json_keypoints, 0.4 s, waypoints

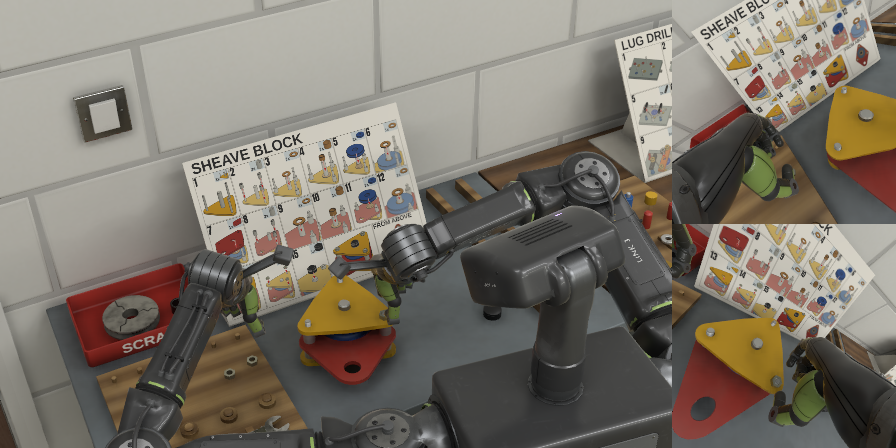R 399 106 102, -1 -1 -100, 100 -10 -1, 25, tips 17 19 106, 17 75 107, 7 43 73, -10 41 64, -21 39 57. L 440 315 101, -4 -24 -97, -100 3 4, 17, tips 17 -23 107, 18 -67 108, 6 -44 74, -10 -40 66, -21 -39 59. Base. Camera -752 471 1178, 78 -19 -60, -28 -96 -5
{"right": {"points": [400.7, 106.7, 221.6, 376.8, 108.3, 101.9, 421.4, 103.9, 101.4], "thumb": [16.5, 19.3, 106.0], "index": [16.6, 75.0, 107.4], "middle": [6.6, 43.3, 72.5], "ring": [-9.6, 40.5, 63.8], "little": [-21.3, 39.4, 57.1]}, "left": {"points": [444.8, 344.0, 217.2, 421.3, 315.1, 101.7, 458.3, 314.1, 100.3], "thumb": [16.8, -23.4, 106.8], "index": [17.6, -67.3, 107.9], "middle": [6.0, -43.6, 74.0], "ring": [-10.2, -40.0, 65.7], "little": [-21.3, -38.8, 59.2]}, "base": [0.0, 0.0, 0.000]}

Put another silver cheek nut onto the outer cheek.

{"right": {"points": [401.9, 105.7, 214.4, 378.4, 105.5, 94.7, 423.1, 106.0, 94.2], "thumb": [16.5, 19.5, 105.7], "index": [16.5, 75.4, 107.6], "middle": [6.6, 43.7, 74.0], "ring": [-9.6, 40.4, 66.1], "little": [-21.3, 39.3, 58.5]}, "left": {"points": [439.2, 341.0, 161.2, 425.9, 333.6, 41.5, 450.1, 337.9, 41.1], "thumb": [17.2, -30.4, 104.4], "index": [18.1, -62.4, 105.3], "middle": [6.0, -43.7, 72.6], "ring": [-10.3, -40.5, 64.8], "little": [-21.0, -38.8, 58.5]}}
